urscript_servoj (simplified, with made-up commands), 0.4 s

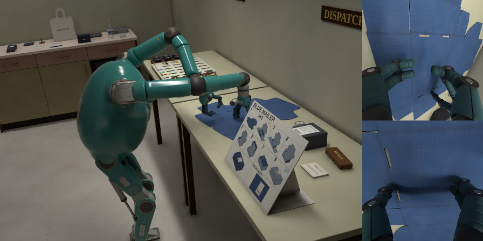R joints 104 26 -86 37 100 -81 -80, 649 -103 18, 0 0 -100, -36 93 0, 115, tips 0 -67 146, 12 65 146, -12 65 147. L joints 140 18 -124 96 92 -55 -56, 516 -22 60, 48 19 -86, 80 31 52, 29, tips 0 24 130, 12 -22 131, -12 -22 131. Torso joints 445. Base. Camera 137 -1888 879, 9 91 -41, 99 -13 -9
right: servoj([1.8144, 0.4587, -1.5068, 0.6438, 1.7434, -1.4137, -1.3915])
right: rq_move(23)
right: set_thumb([0.000, -0.067, 0.146])
right: set_index([0.012, 0.065, 0.146])
right: set_middle([-0.012, 0.065, 0.147])
left: servoj([2.4469, 0.3110, -2.1612, 1.6676, 1.6012, -0.9542, -0.9766])
left: rq_move(197)
left: set_thumb([0.000, 0.024, 0.130])
left: set_index([0.012, -0.022, 0.131])
left: set_middle([-0.012, -0.022, 0.131])
set_torso([0.445])
set_base([0.000, 0.000, 0.0000])

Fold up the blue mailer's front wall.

right: servoj([1.8107, 0.4435, -1.5225, 0.6359, 1.7260, -1.4016, -1.3736])
right: rq_move(53)
right: set_thumb([0.000, -0.065, 0.146])
right: set_index([0.012, 0.061, 0.148])
right: set_middle([-0.012, 0.066, 0.147])
left: servoj([2.3501, 0.3825, -2.0760, 1.5976, 1.7526, -0.9531, -1.1878])
left: rq_move(204)
left: set_thumb([0.000, 0.022, 0.128])
left: set_index([0.012, -0.018, 0.130])
left: set_middle([-0.012, -0.018, 0.130])
set_base([0.000, 0.000, 0.0002])
